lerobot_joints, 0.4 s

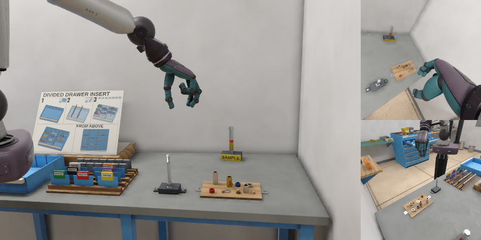R joints 21 18 11 100 8 26 -18, 582 -71 326, -1 0 -100, 100 0 -1, 44, tips 15 17 124, 24 74 125, 6 78 125, -10 41 66, -22 39 60. Torso joints 809. Base. Camera 247 -913 473, 36 91 -21, 93 -37 -4
{"j1.pos": 20.8, "j2.pos": 18.2, "j3.pos": 10.7, "j4.pos": 99.8, "j5.pos": 8.2, "j6.pos": 26.4, "j7.pos": -17.9, "grip.pos": 46, "thumb_x.pos": 15.1, "thumb_y.pos": 16.8, "thumb_z.pos": 124.4, "index_x.pos": 23.8, "index_y.pos": 74.2, "index_z.pos": 125.5, "middle_x.pos": 5.9, "middle_y.pos": 77.7, "middle_z.pos": 125.5, "ring_x.pos": -10.1, "ring_y.pos": 40.5, "ring_z.pos": 66.2, "little_x.pos": -21.5, "little_y.pos": 38.9, "little_z.pos": 59.8, "t1.pos": 808.9, "forward.pos": 0.0, "left.pos": 0.0, "turn_left.pos": 0.0}

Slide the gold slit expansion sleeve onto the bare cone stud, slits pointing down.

{"j1.pos": 14.1, "j2.pos": 29.8, "j3.pos": 7.3, "j4.pos": 88.0, "j5.pos": 3.9, "j6.pos": 25.8, "j7.pos": -11.9, "grip.pos": 31, "thumb_x.pos": 15.1, "thumb_y.pos": 23.3, "thumb_z.pos": 123.9, "index_x.pos": 23.8, "index_y.pos": 67.9, "index_z.pos": 125.5, "middle_x.pos": 5.9, "middle_y.pos": 68.4, "middle_z.pos": 125.5, "ring_x.pos": -10.2, "ring_y.pos": 40.6, "ring_z.pos": 66.1, "little_x.pos": -21.0, "little_y.pos": 38.8, "little_z.pos": 59.8, "t1.pos": 808.8, "forward.pos": -0.1, "left.pos": 0.3, "turn_left.pos": 0.0}
